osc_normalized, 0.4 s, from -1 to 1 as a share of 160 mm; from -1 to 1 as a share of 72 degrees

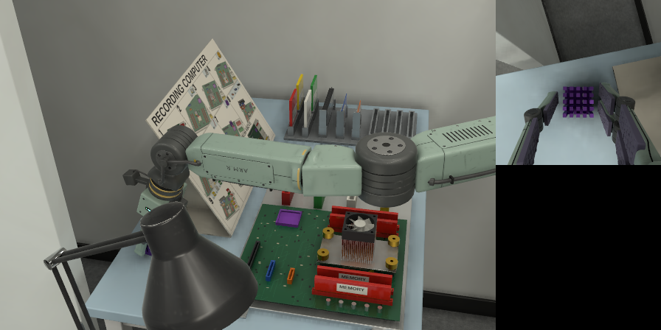R 984 155 29, 36 -7 -93, -21 -98 0, 56. Base. Camera 509 1024 809, 24 -81 -54, -97 -25 -5

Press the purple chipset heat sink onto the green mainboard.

[0.000, 0.000, 0.000, 0.000, 0.000, 0.000, 0.57, 0.000, 0.000, 0.000]
